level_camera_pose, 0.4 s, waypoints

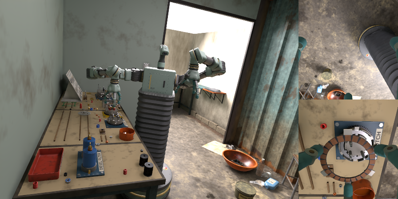R -224 387 1306, 1 100 0, 98 -1 -17, 94, tips 0 -54 146, 48 28 147, -48 28 147. L 282 207 1135, 0 100 0, -99 0 10, 142, tips 0 82 147, 71 -41 147, -71 -41 147. Base. Camera 550, 3 24 97, 99 -13 0
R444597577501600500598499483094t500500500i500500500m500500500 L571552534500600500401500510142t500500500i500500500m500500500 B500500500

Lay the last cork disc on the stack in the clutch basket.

R451608575501600500598499481080t500515499i480488498m520489498
